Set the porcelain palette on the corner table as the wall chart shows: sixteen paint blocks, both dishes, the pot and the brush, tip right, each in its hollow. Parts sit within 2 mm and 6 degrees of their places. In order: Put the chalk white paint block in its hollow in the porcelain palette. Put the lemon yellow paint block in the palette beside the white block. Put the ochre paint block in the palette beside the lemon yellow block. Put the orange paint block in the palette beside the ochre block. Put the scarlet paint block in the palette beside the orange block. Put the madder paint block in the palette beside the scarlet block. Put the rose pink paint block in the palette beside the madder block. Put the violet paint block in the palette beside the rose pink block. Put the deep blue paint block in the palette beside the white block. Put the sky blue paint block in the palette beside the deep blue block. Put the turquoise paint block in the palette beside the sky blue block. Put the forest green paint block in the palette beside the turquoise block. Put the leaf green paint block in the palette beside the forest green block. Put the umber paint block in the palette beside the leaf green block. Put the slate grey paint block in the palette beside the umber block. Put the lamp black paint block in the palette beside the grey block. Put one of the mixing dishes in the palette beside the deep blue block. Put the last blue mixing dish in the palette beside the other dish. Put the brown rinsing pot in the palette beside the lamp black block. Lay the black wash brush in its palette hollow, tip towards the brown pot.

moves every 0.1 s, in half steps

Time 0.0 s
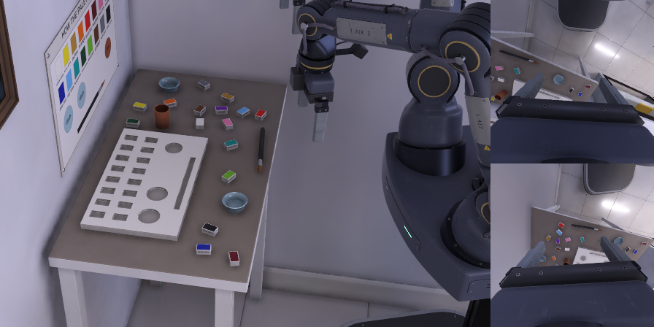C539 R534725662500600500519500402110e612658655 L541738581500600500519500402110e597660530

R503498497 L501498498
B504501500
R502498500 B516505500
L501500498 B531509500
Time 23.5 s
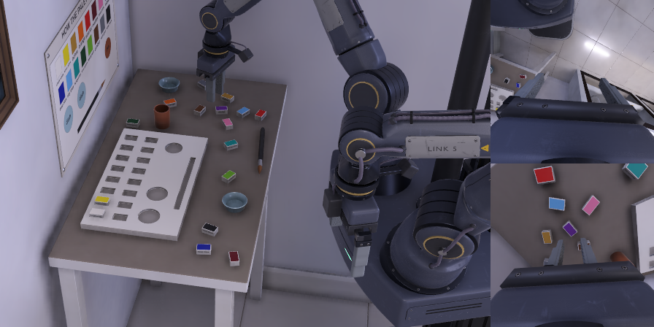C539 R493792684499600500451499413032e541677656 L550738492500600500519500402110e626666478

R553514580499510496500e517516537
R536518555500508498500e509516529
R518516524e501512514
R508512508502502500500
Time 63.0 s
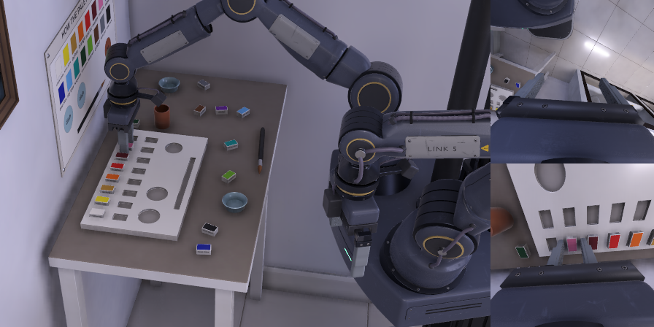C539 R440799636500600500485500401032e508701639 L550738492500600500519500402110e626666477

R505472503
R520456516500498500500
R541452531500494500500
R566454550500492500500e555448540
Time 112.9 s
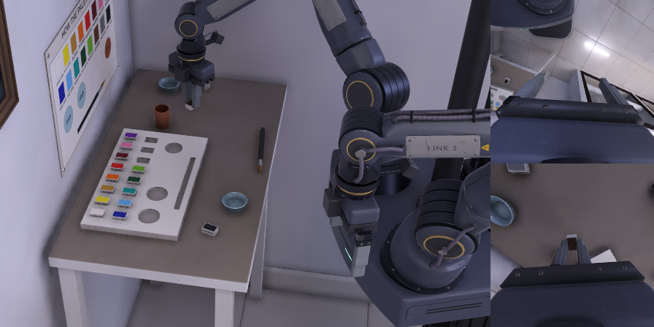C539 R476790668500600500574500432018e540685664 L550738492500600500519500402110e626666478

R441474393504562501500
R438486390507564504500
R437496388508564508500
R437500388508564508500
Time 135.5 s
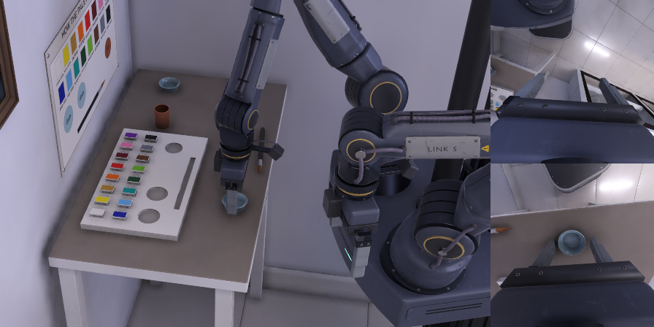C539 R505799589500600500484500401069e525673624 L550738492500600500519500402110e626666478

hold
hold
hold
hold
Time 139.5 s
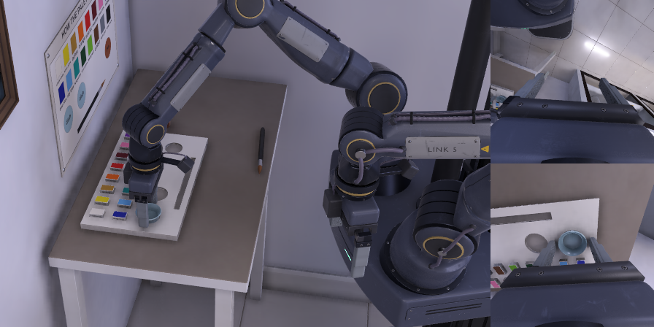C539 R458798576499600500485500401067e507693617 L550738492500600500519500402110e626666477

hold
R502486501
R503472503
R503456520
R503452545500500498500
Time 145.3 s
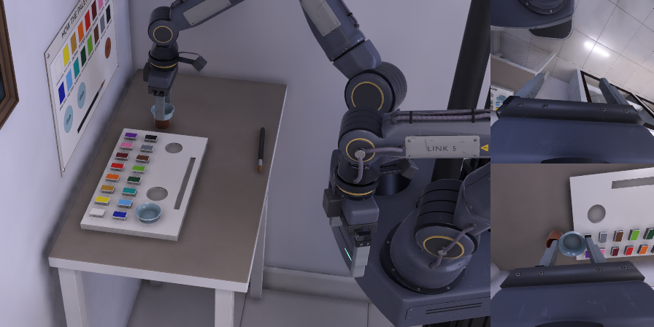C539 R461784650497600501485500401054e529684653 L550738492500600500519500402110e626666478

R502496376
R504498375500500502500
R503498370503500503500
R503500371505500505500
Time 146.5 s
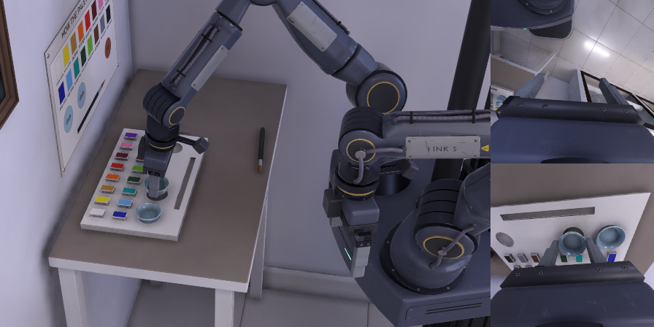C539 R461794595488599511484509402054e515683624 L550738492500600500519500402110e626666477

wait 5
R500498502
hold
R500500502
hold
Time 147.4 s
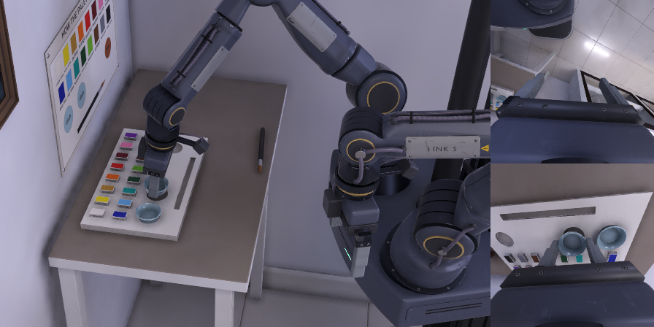C539 R461794595488599511484509402054e515683624 L550738492500600500519500402110e626666477

hold
R502506501
R502512500
R503512497
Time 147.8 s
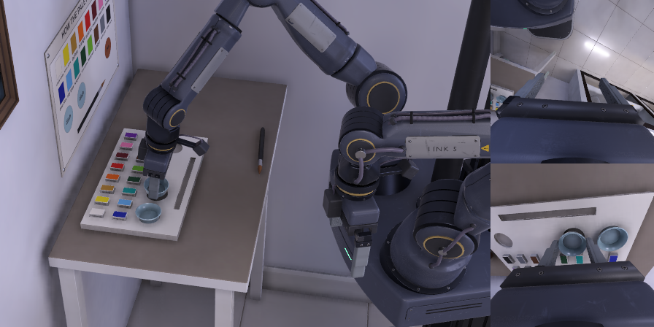C539 R461795595488599511484509402054e514684623 L550738492500600500519500402110e626666477

R503506495498500500500
R505504497493500498500
R504504499486500495500
R500504502486500493500
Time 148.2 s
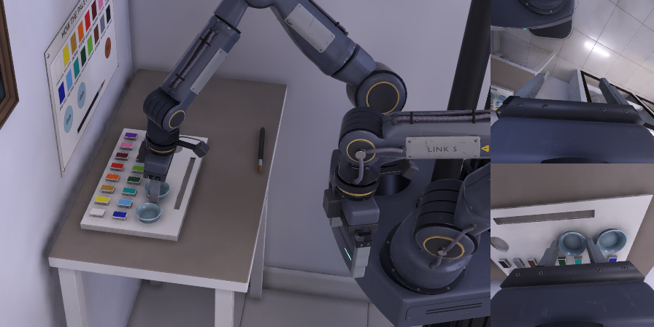C539 R462797594490599507484505401054e514685625 L550738492500600500519500402110e626666477

R499504506488500495513
R501504504493500498500
hold
hold
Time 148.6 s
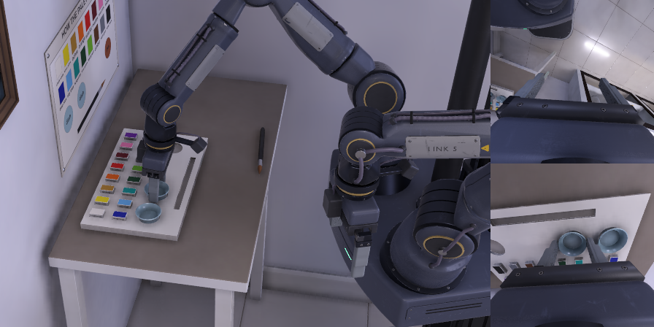C539 R461798595492600501484500401064e513687629 L550738492500600500519500402110e626666478

hold
R502498500
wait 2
R502486501
R501472504
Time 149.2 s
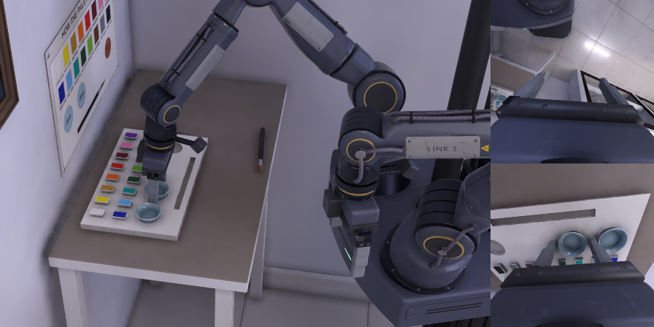C539 R462797595493600501484500401067e514686629 L550738492500600500519500402110e626666478

R501456520
R500448543500500498486
R500450576499500496500
R498458599
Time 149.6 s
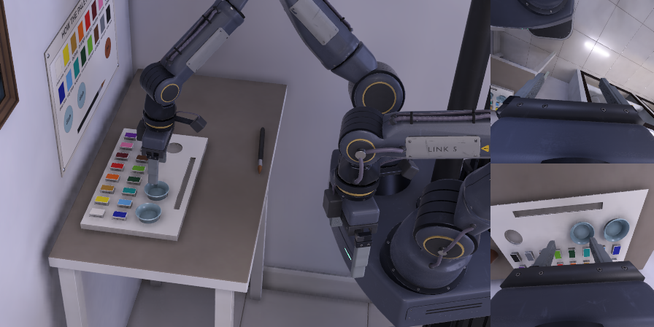C539 R461787603494600501484500401064e520682634 L550738492500600500519500402110e626666478

R497474612499500496500
R496484616e528504555
R498492616499500496500
R499496614
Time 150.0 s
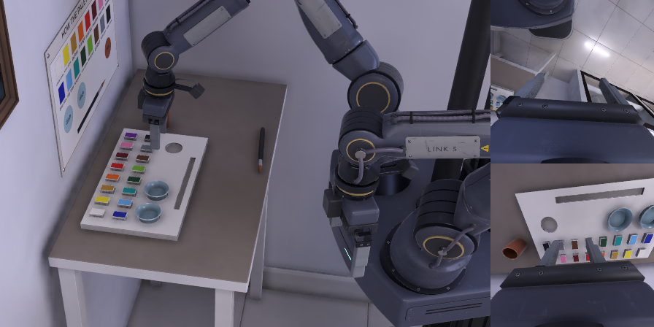C539 R460784626496600500484499401053e526682645 L550738492500600500519500402110e626666478

R498498618499500496500
R497500614
R498502618501500496500
R499506612
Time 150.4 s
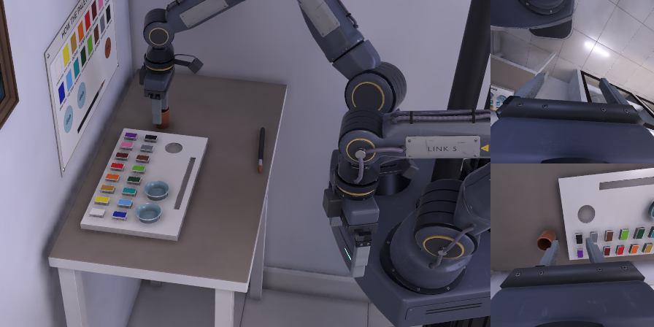C539 R460784651498600499484499401053e528685653 L550738492500600500519500402110e626666477

R499510589501500498500
R500512560500500498500
R499512531
R500510510
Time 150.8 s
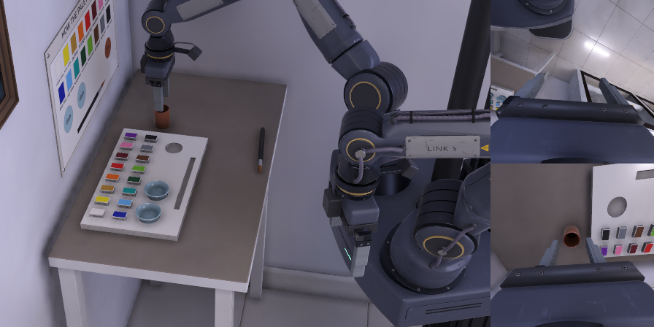C539 R459786665500600499484499401053e527690657 L550738492500600500519500402110e626666478

R502506500
hold
hold
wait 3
R501496498
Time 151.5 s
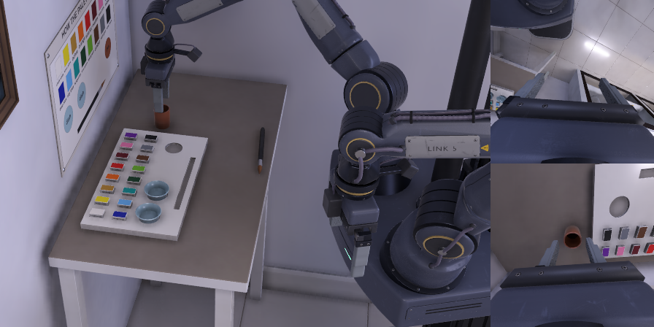C539 R459787665500600499484499401053e527690658 L550738492500600500519500402110e626666477

hold
R501498498
hold
hold
R501510498
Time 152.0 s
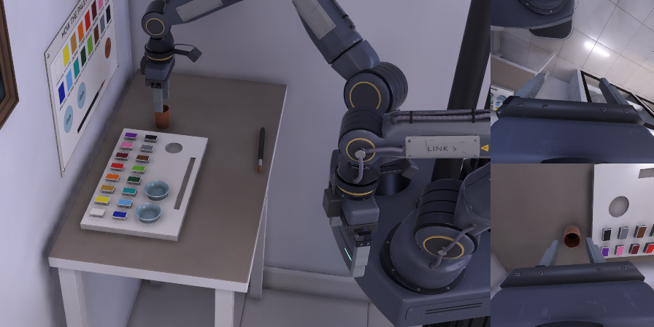C539 R459787665500600499484499401053e527690657 L550738492500600500519500402110e626666477

R501524498
R504532499
R502532500e492518510
R502524500
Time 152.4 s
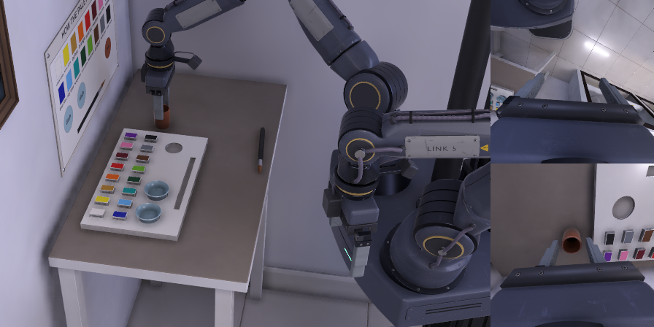C539 R459793664500600499484499401053e525693658 L550738492500600500519500402110e626666478

R502516500500500500481
hold
hold
hold
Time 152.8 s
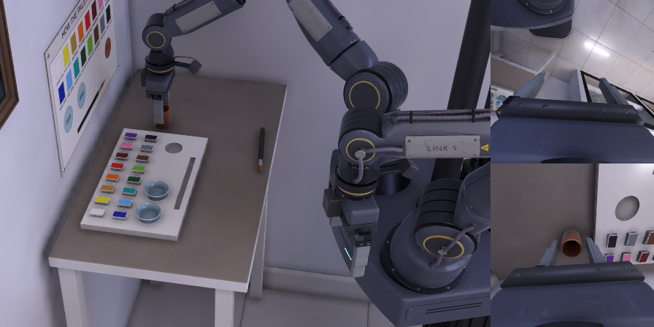C539 R459795664500600499484499401053e525694659 L550738492500600500519500402110e626665478

hold
hold
R502496500
R502488500500500500494
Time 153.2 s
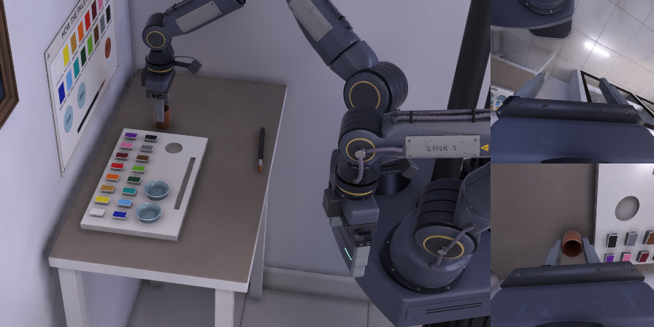C539 R459795664500600499484499401039e525694659 L550738492500600500519500402110e626665478

R503476497502500501500
R509464477505500503500
R516458455507500502500
R523466433509500502500
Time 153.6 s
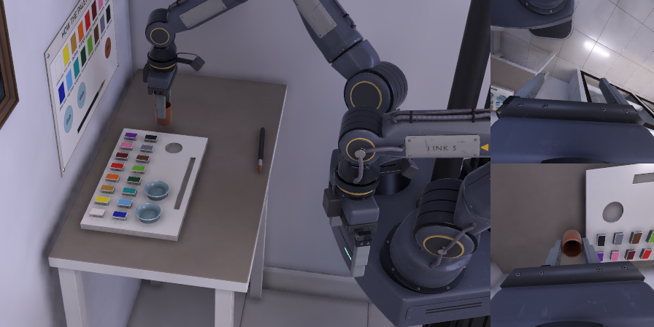C539 R461788659499600503484503401039e527688656 L550738492500600500519500402110e626665478

R528478421509500504500
R530490412509500504500
R530496414509500504500
R524504428507500504500
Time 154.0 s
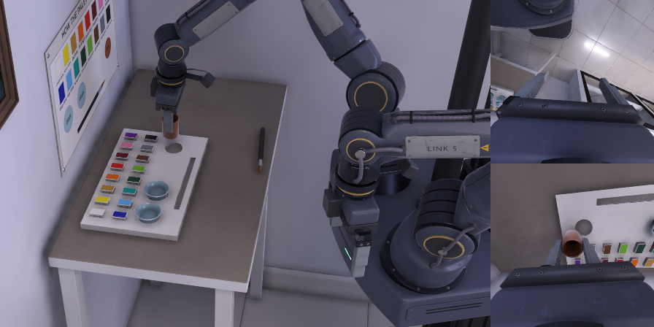C539 R467787641496599510484509402039e529680648 L550738492500600500519500402110e626665478

R518508448507500504500
R512510472
R505508488504500501500e495504497
hold
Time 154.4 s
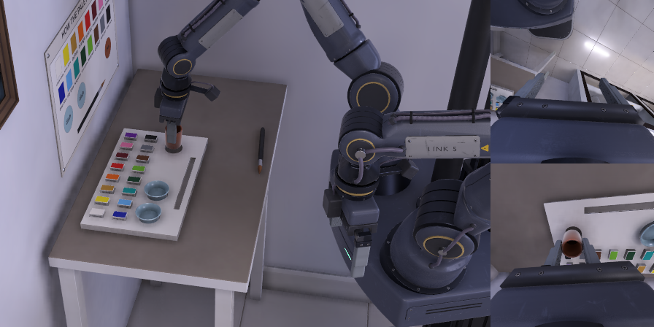C539 R468789636494599513484512402039e528679644 L550738492500600500519500402110e626666478

hold
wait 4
R502500501
hold
hold
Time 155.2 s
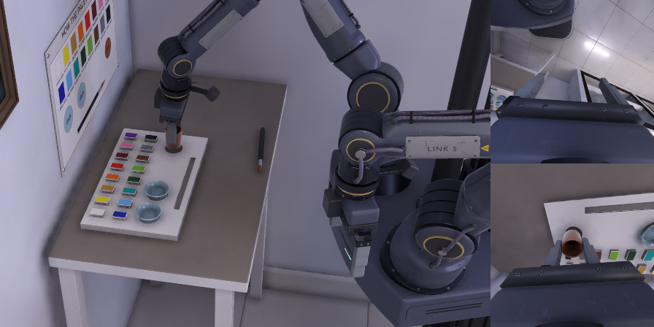C539 R468789636494599513484512402039e528679644 L550738492500600500519500402110e626666477

hold
R502506500
R504512499
R503510497
R505504495498500499500
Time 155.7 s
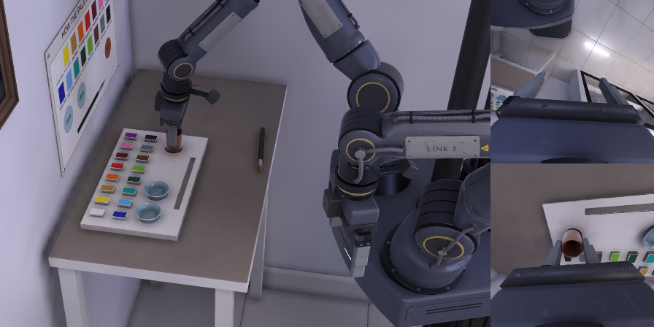C539 R469791636494599513484512402039e527680644 L550738492500600500519500402110e626666478

R503502497489500497500
R500504502482500494500
R499506506482500492500
R499506506484500494514
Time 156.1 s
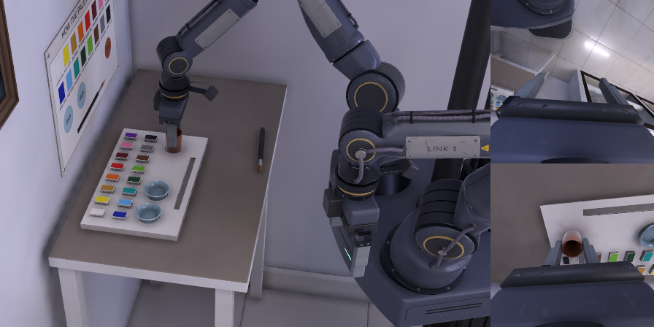C539 R469792636498600504484503401039e527682648 L550738492500600500519500402110e626666477

R499504504491500496500
hold
hold
hold
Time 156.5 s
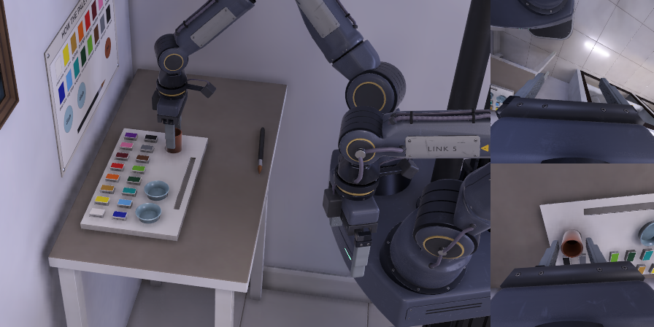C539 R468793637500600500484500401053e527684650 L550738492500600500519500402110e626666477

hold
R502486501
R506474501500504500500
R523460501500522500500
R544458502500542500472
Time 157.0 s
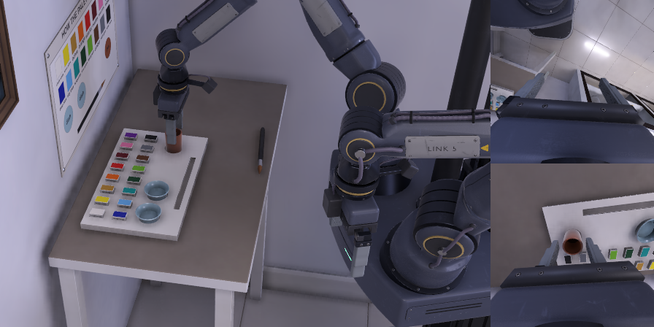C539 R470789637500600499478500402053e530681649 L550738492500600500519500402110e626666477

R573466505500558500500
R598482505500568500500
R610494504500574500500
R612500503500576500500
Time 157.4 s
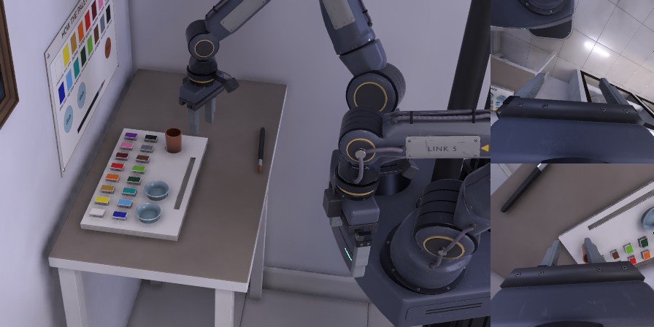C539 R488784638500600500437499422040e543670646 L550738492500600500519500402110e626666478

R613506505500576498500
R608514504500574498500
R608528504500576498500
R597538503500572500500
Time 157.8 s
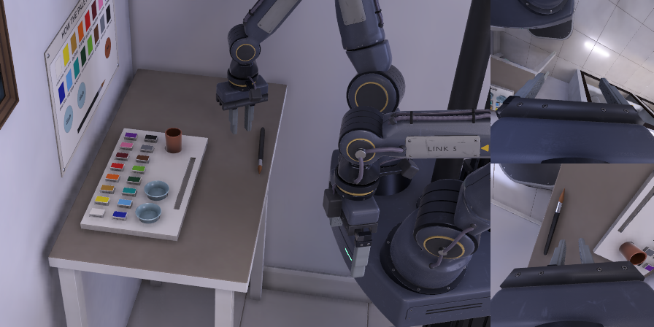C539 R510788639500600500406500466025e554664643 L550738492500600500519500402110e626666478

R571544503500564500500
R544544502500556498500
R519532502500536498500
R506518501500518500500
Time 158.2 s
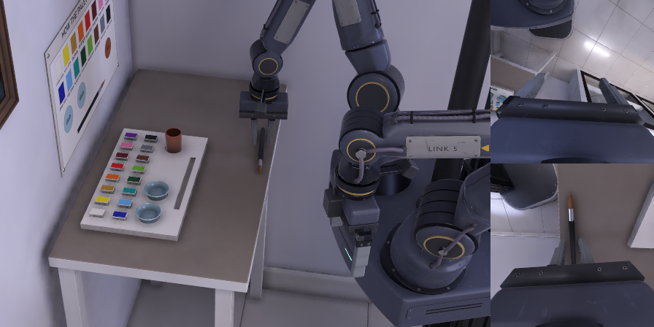C539 R521796639500600499400500504025e551665643 L550738492500600500519500402110e626666478

Re493504506
hold
hold
hold
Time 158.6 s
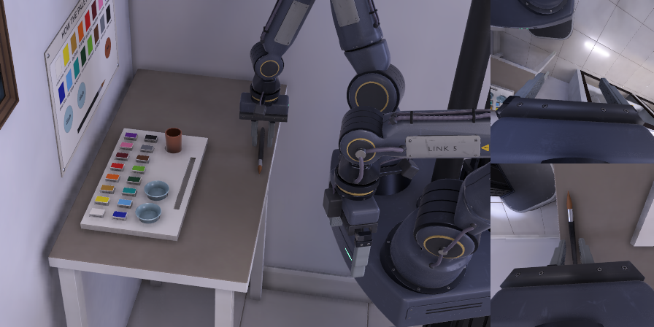C539 R521797639500600499400500507025e550666644 L550738492500600500519500402110e626665478

R500514498
R498528499
R500528500
R500516502500500500483
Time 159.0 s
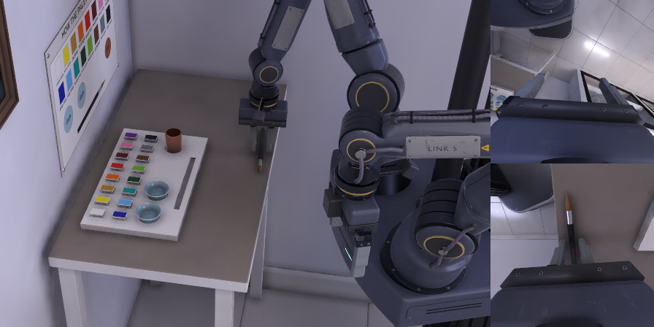C539 R520801639500600499400500507025e544668644 L550738492500600500519500402110e626665478

R502506500
hold
hold
hold
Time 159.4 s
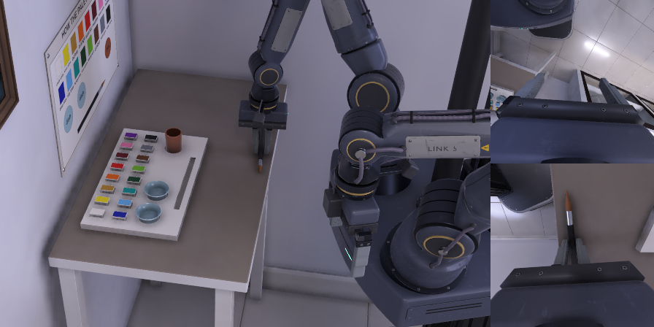C539 R520802639500600499400500507011e543669644 L550738492500600500519500402110e626665478

hold
hold
R502490501500500500496
R500478500500496500500
R492468494500478500504
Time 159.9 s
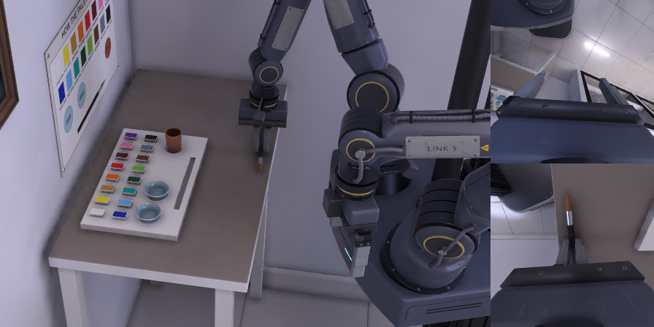C539 R520800639500600499400500506011e546668644 L550738492500600500519500402110e626665478

R482462484500456500500
R471466476500436500500
R464474472500426500500
R459482469500418500500
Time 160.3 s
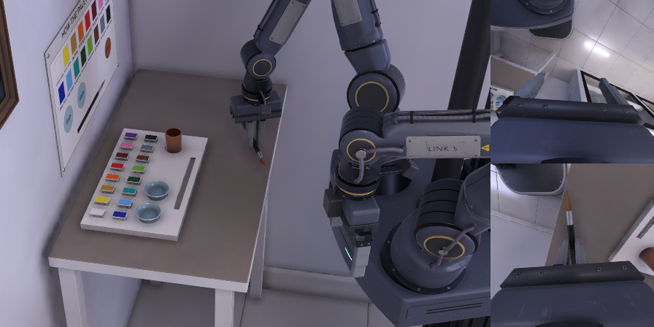C539 R515793635500600500406500465011e550666644 L550738492500600500519500402110e626665478

R459486467500420500500
R458488465500418500500
R458492465499420502500e480516511
R459494467499420502500
